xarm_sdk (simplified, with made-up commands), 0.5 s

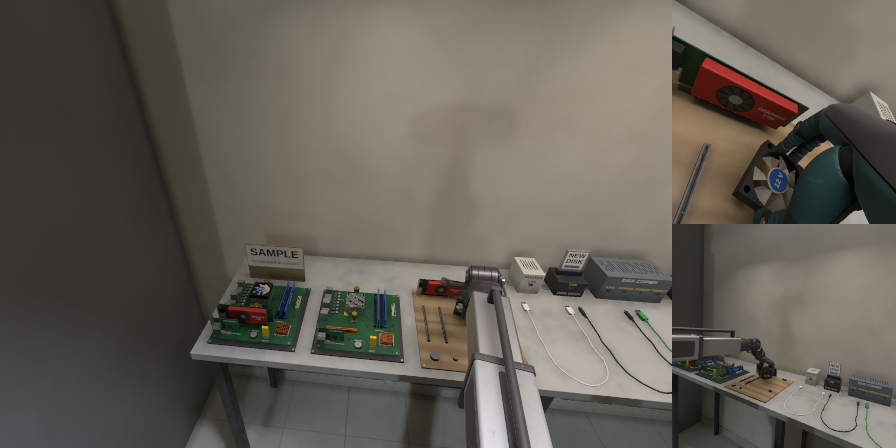R 771 -217 46, 0 0 -100, 90 -43 0, 54, tips 15 12 123, 24 81 123, 6 81 123, -8 29 64, -17 31 56. Base. Camera 44 172 782, 85 1 -52, 2 -100 0
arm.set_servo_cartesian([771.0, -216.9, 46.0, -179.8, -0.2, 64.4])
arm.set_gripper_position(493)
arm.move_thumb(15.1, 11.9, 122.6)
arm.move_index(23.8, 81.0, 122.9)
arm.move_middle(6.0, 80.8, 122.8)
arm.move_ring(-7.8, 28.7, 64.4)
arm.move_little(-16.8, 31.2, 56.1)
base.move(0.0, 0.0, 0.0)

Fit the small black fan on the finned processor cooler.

arm.set_servo_cartesian([780.5, -92.7, 67.3, -179.8, 0.3, 38.8])
arm.set_gripper_position(361)
arm.move_thumb(17.3, 42.4, 114.1)
arm.move_index(22.7, 65.1, 121.3)
arm.move_middle(5.4, 61.9, 117.8)
arm.move_ring(-7.9, 28.7, 62.5)
arm.move_little(-16.3, 31.5, 56.5)
